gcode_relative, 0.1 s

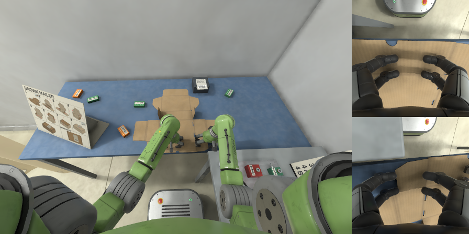R 413 -180 11, 0 23 -97, 1 97 23, 48, tips 19 -33 131, 18 31 130, -18 31 130, -18 -33 132. L 418 13 1, 1 0 -100, 1 100 0, 45, tips 19 31 131, 18 -31 130, -18 -31 130, -18 31 130. Base. Head -2 56. Camera 100 -3 779, 56 -2 -83, -3 -100 0

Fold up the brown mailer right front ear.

T1 G91 G1 X0.0 Y2.2 Z6.4 A0.6 B0.1 C0.0 S45.0
T1 M100 (thumb) -1.0 1.8 -0.4
T2 G91 G1 X0.0 Y0.0 Z0.0 A0.0 B0.0 C0.0 S51.9
